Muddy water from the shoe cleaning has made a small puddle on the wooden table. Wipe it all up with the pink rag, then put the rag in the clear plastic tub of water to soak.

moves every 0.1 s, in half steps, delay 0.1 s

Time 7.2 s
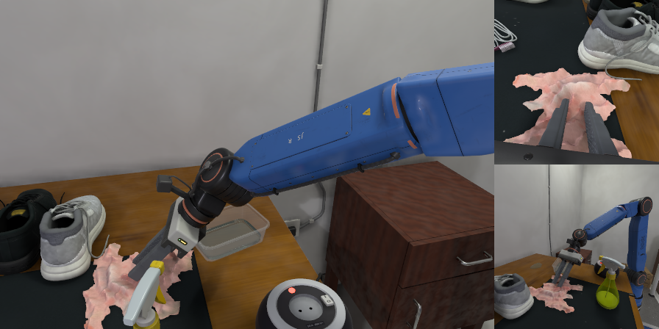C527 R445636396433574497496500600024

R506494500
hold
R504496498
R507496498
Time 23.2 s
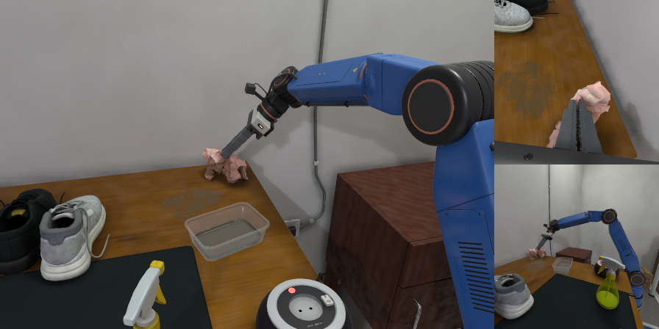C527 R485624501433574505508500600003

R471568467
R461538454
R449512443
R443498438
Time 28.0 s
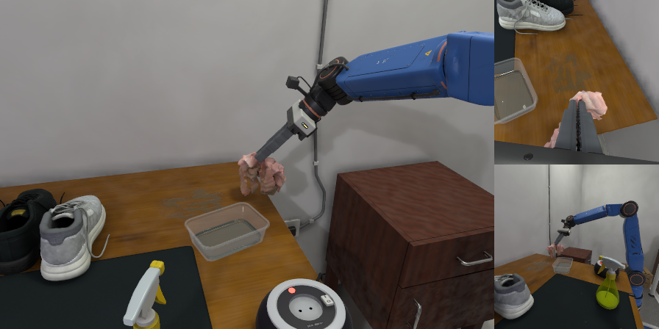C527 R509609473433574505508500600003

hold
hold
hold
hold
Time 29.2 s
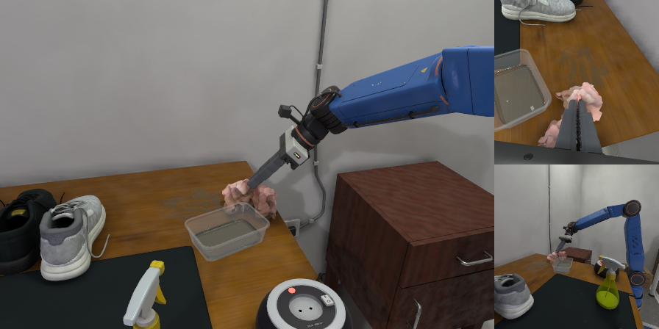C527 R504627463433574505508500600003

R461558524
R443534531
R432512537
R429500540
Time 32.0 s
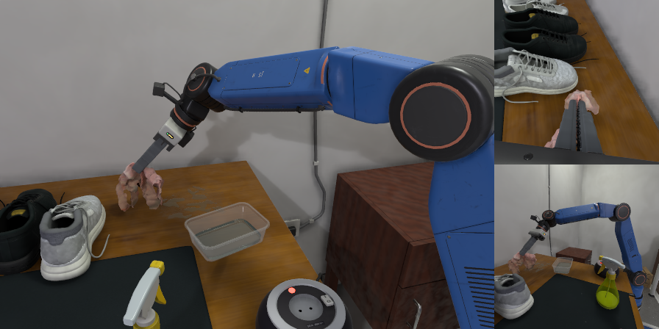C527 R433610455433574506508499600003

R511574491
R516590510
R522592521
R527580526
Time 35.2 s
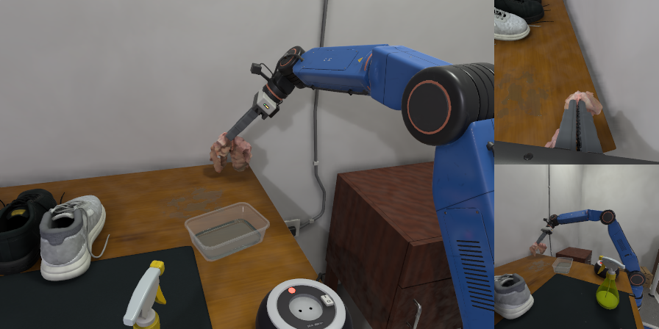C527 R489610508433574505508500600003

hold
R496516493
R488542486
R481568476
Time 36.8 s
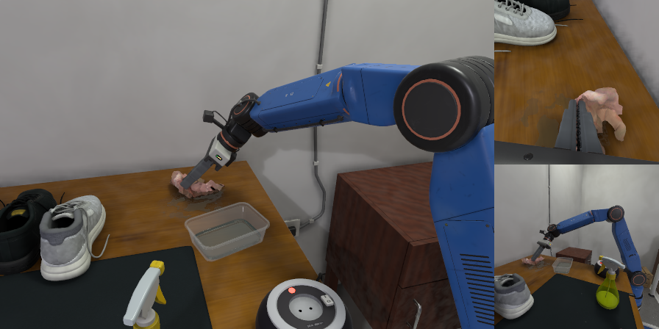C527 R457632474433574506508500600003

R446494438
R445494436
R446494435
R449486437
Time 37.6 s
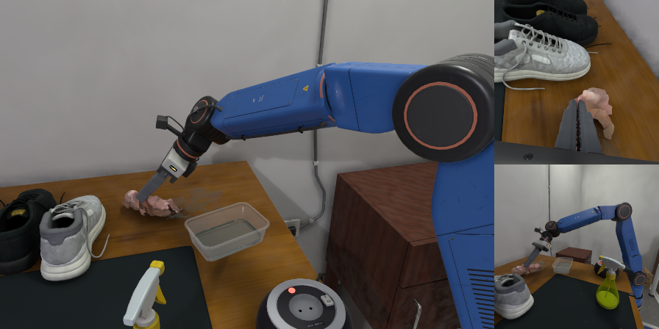C527 R435624450433574506508500600003

R488434483
R501490501
R515548517
R526576528
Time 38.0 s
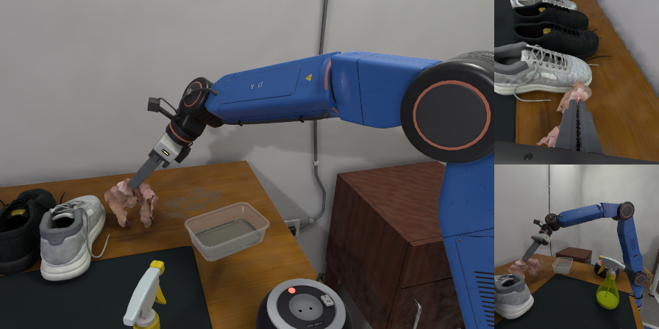C527 R433618448433574506508500600003

R536572529
R554548527
R570522528
R578502528
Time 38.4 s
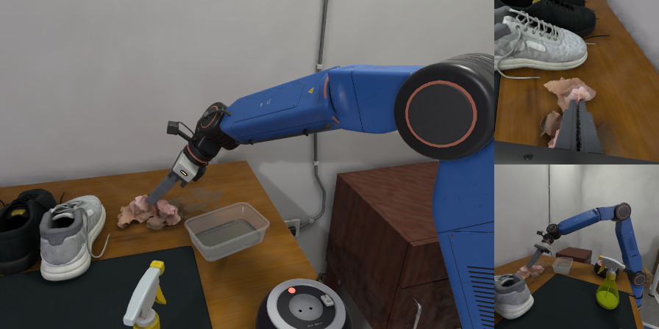C527 R442631455433574505508500600003

R580498529
R580494529
R580494529
R580496527
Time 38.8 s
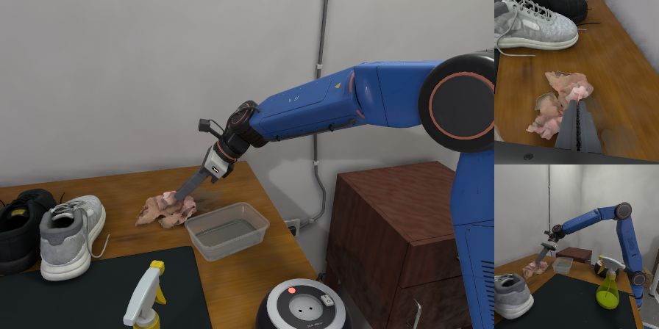C527 R459632461433574505508500600003

R580496527
R581496528
R580496529
R578496528
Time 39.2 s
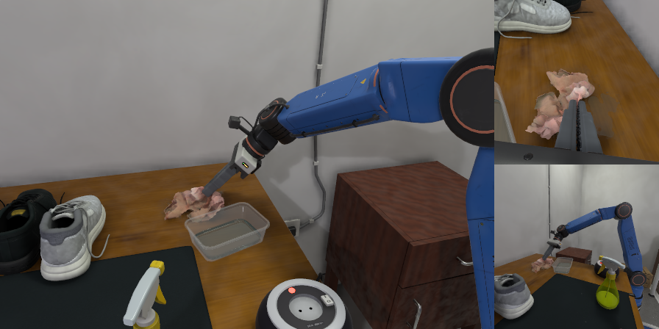C527 R477632467433574505508500600003

R580496529
R580496529
R577490527
R568470524
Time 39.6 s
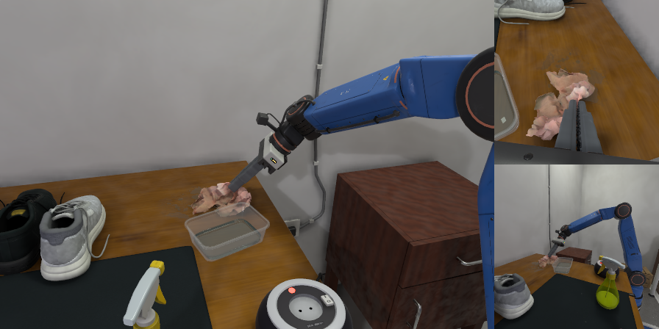C527 R494632473433574505508500600003

R560446521
R547422517
R536408512
R526418508
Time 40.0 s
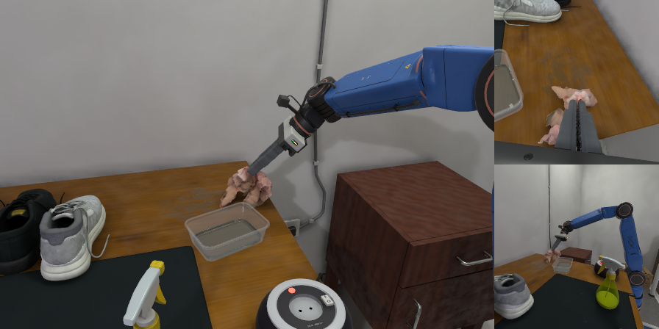C527 R506619477433574506508500600003

R517442505
R509468503
hold
hold
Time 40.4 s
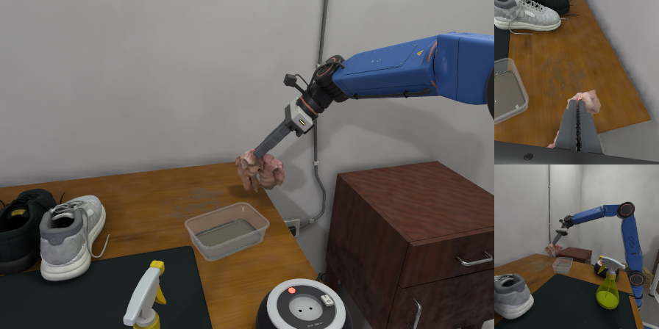C527 R509609478433574505508500600003

hold
hold
hold
R483494486
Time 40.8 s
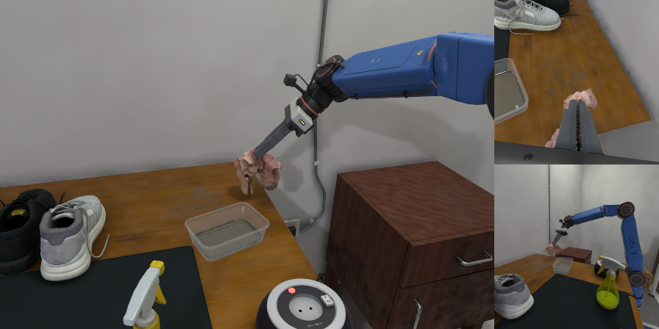C527 R508610478433574505508500600003

R458492474
R434490462
R418488452
R410488447
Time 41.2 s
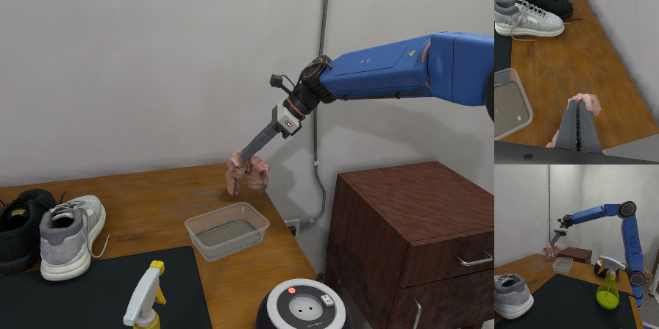C527 R497609472433574506508500600003

R408488445
R408488445
R410488447
R408488448
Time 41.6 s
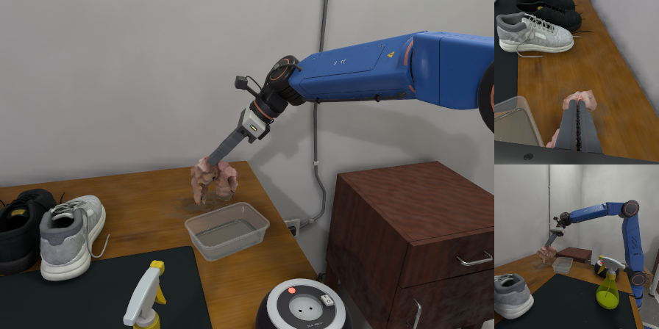C527 R477607461434575506508500600003

R407490447
R408496448
R408502448
R407506450
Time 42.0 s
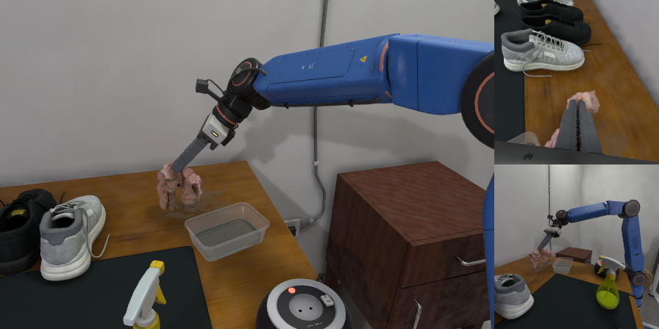C527 R456607450434575506508500600003

R410512452
R418516458
R437520467
R471536489
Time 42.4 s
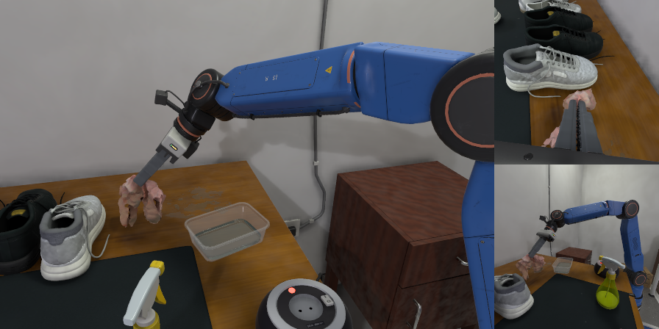C527 R437611441434575506508500600003

R509552511
R543562533
R560562544
R565554548
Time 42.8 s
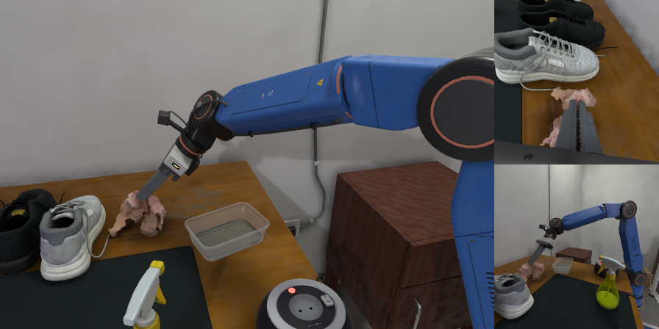C527 R440623445433574505508500600003

R562546545
R562538542
R562532542
R563522547
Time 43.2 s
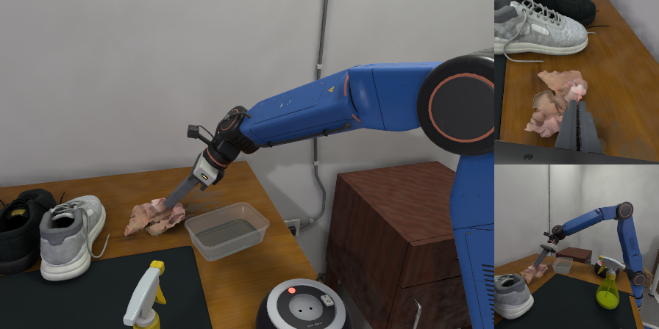C527 R453634455433574505508500600003

R566514549
R568506548
R568500548
R568498551
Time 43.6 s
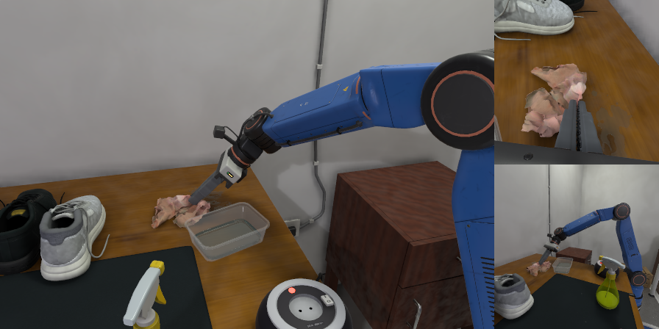C527 R468638465433574505508500600003

R568496551
R568496551
R569496549
R569496549
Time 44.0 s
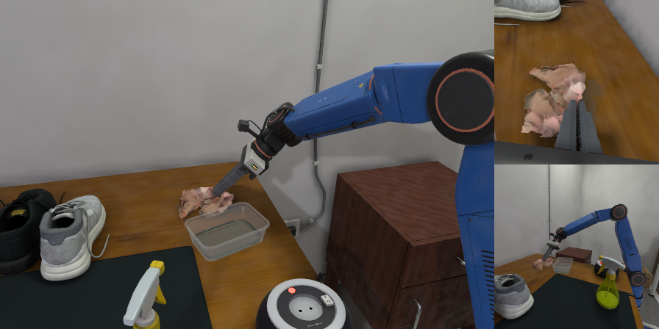C527 R482638476433574505508500600003

R565494548
R555496541
R543496530
R526496516
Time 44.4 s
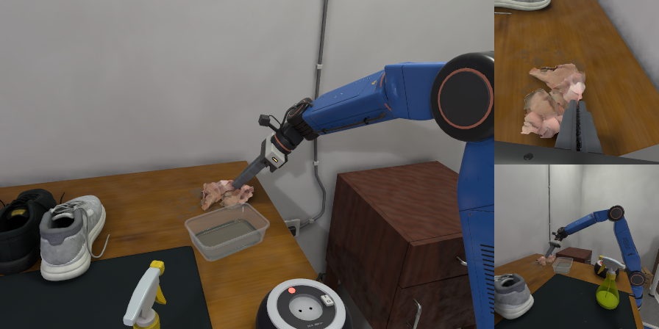C527 R495638486433574505508500600003

hold
hold
hold
hold
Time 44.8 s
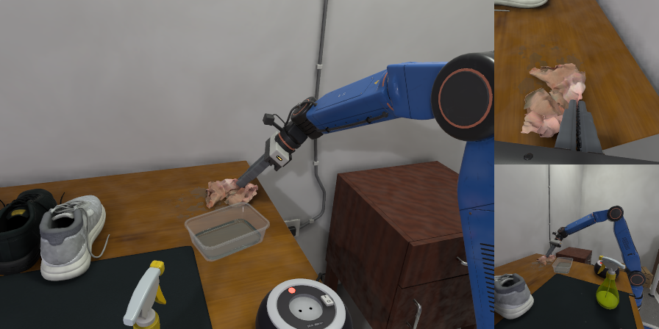C527 R497638487433574505508500600003

R503472503
R502448504
R496436504
R486442503
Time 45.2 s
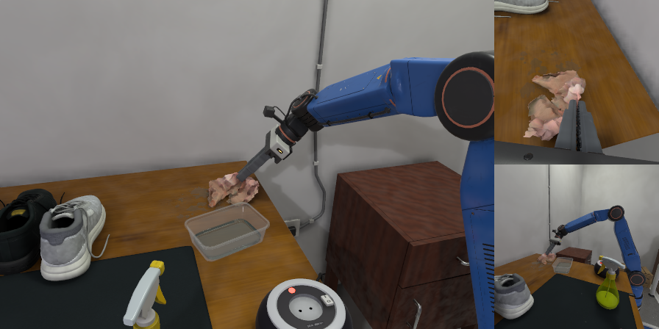C527 R497631488433574505508500600003

R460470495
R435502487
R429530485
R433540483
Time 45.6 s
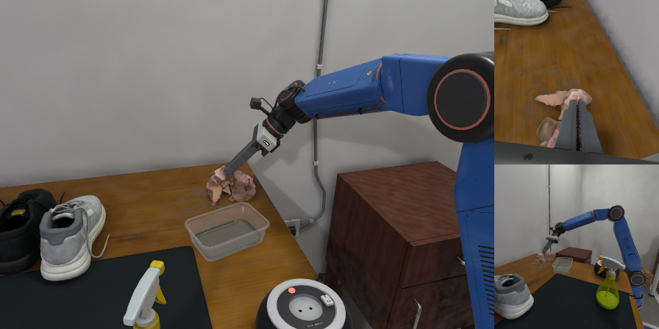C527 R486628487434575505508500600003

R435542482
R433536480
R429526479
R424512475
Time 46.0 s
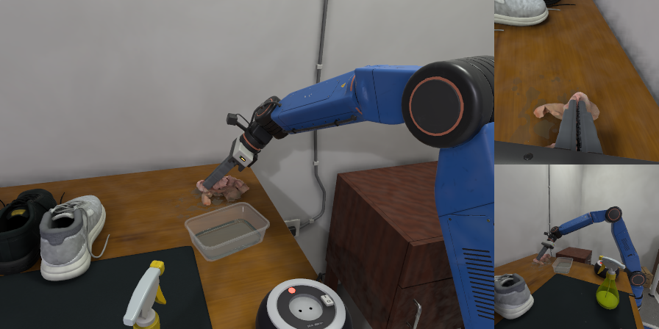C527 R471638483433574505508500600003

R423502471
R423500468
R423498468
R423496468
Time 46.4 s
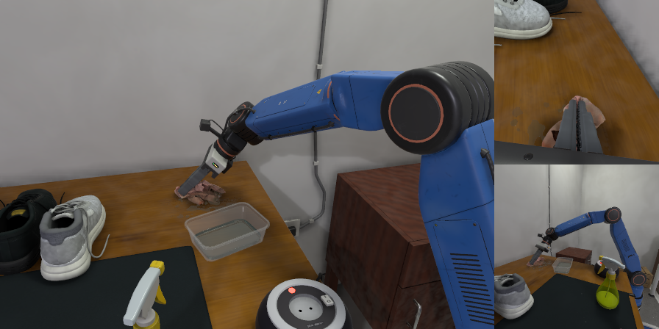C527 R454639478434575505508500600003

R423494468
R424492469
R430480466
R441460463
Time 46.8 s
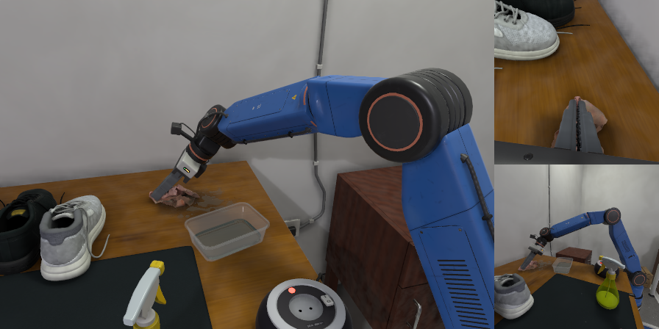C527 R437639471434575505508500600003

R461438463
R478422462
R485412464
R486414462
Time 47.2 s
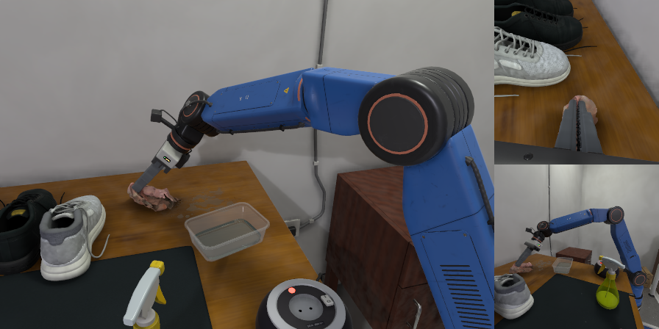C527 R429625463433574506508500600003

R501446465
R519482471
R542528482
R562554493
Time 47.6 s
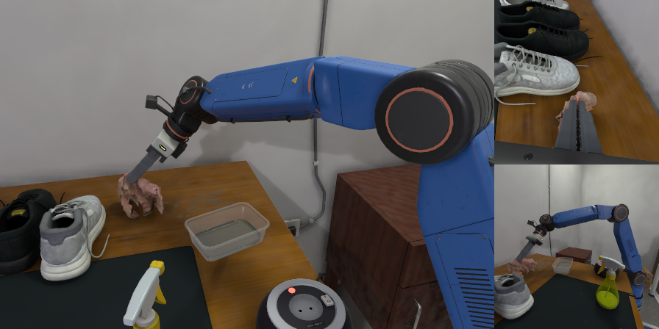C527 R430618457433574506508500600003

R571562504
R571556510
R570550511
R571544513
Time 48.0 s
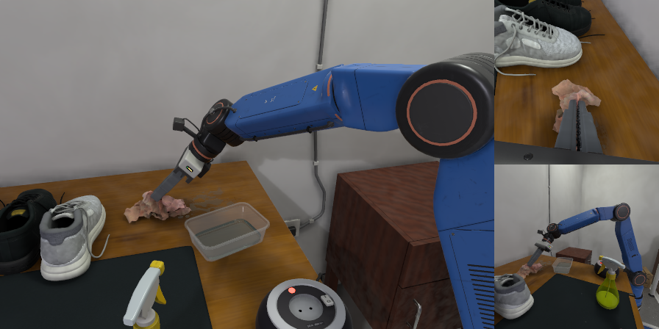C527 R445632457433574506508500600003

R574532515
R578518517
R582508518
R584502519
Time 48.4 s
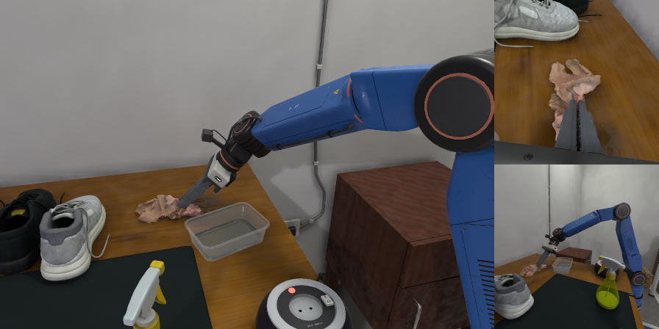C527 R461638461433574505508500600003

R583498521
R583496521
R583496521
R583496521
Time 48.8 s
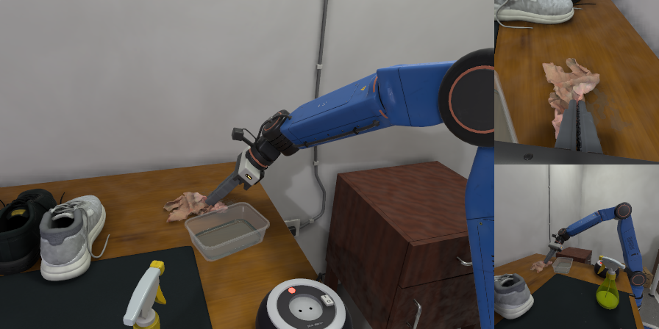C527 R479639465433574505508500600003

R584496522
R583494521
R577480521
R567464520
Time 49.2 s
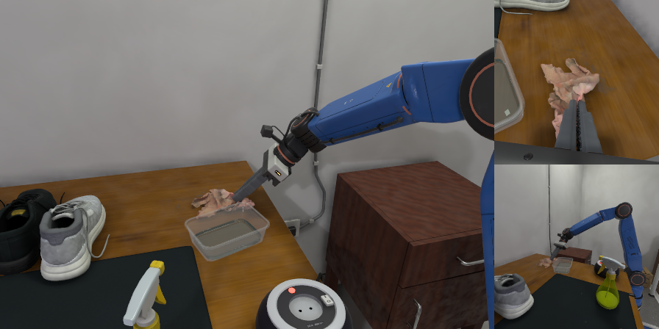C527 R497638470433574505508500600003

R548440516
R530420512
R523406511
R523402514
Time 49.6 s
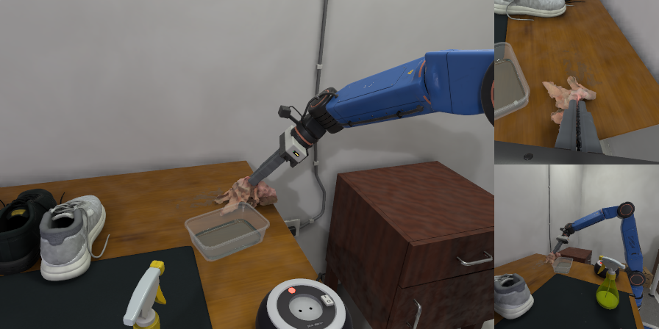C527 R506625473433574505508500600003

R520416511
R513440507
R507468504
hold
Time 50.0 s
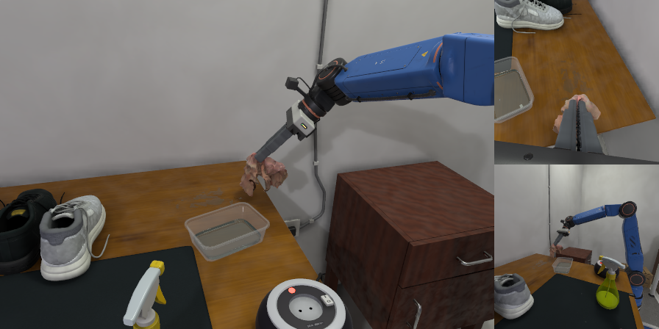C527 R509610475433574506508500600003

R501496499
hold
hold
hold
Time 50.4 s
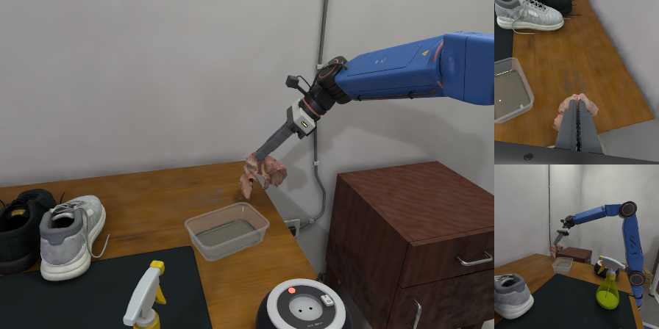C527 R509610475433574505508500600003

hold
R497518506
R492542511
R476568513
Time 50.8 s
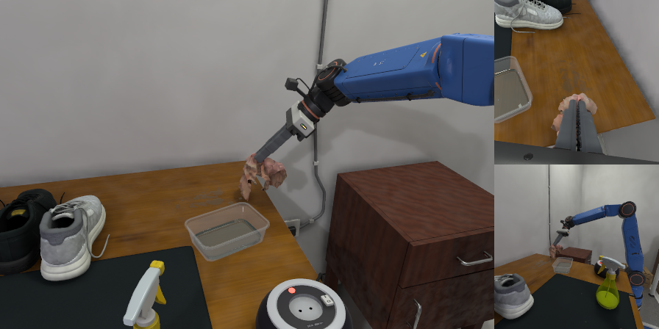C527 R509613476433574505508500600003

R462578508
R451578503
R446564496
R440554490
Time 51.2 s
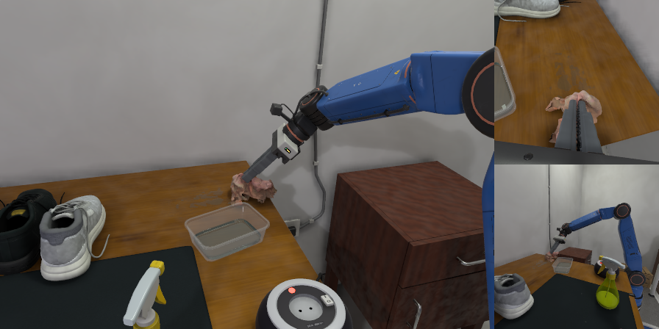C527 R500630478433574505508500600003

R436542486
R430526483
R426510479
R422502478
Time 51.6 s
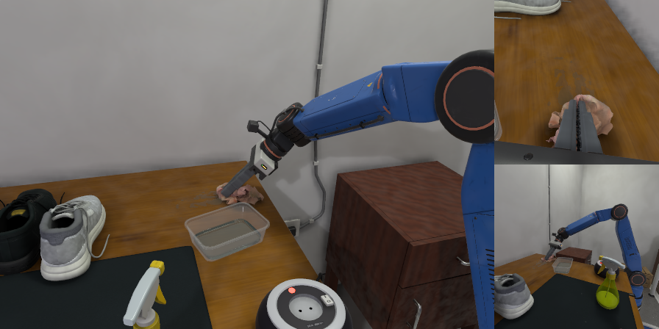C527 R485638475433574505508500600003

R422498475
R422496475
R422494475
R422494475
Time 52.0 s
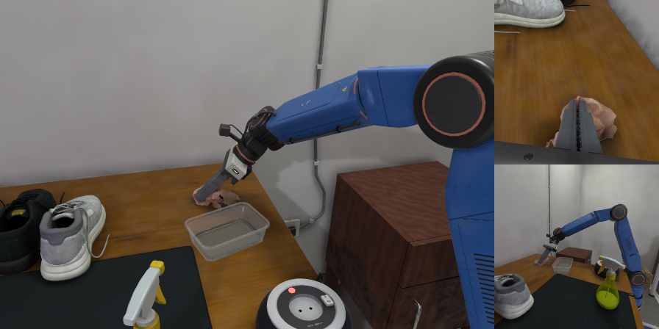C527 R467639470434575505508500600003

R420496473
R422494475
R423492473
R426480476
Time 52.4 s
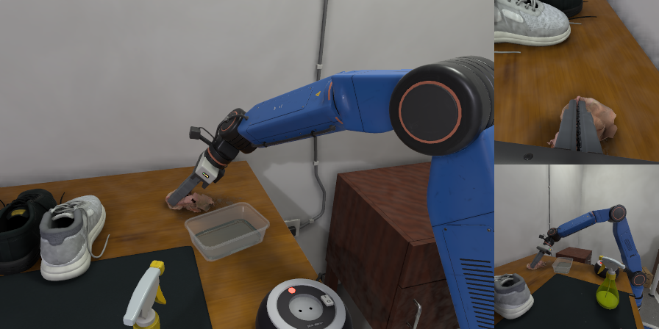C527 R449639465434575505508500600003

R432466482
R447442488
R459424494
R465412497
